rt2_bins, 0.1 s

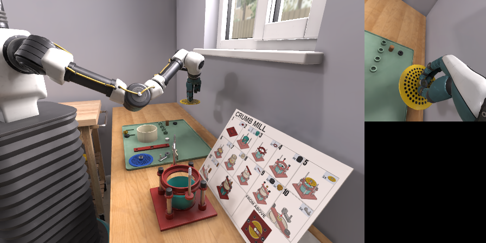R 566 -471 232, 0 0 -100, 89 45 0, 13, tips 15 33 124, 24 61 125, 6 62 125, -10 42 56, -22 42 51. Base. Camera -348 -906 490, 83 43 -36, 47 -88 1

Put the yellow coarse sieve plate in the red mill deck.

0 128 128 128 128 128 128 254 128 128 128 128 128 128 128 128 128 128 128 128 128 128 128 122 131 117
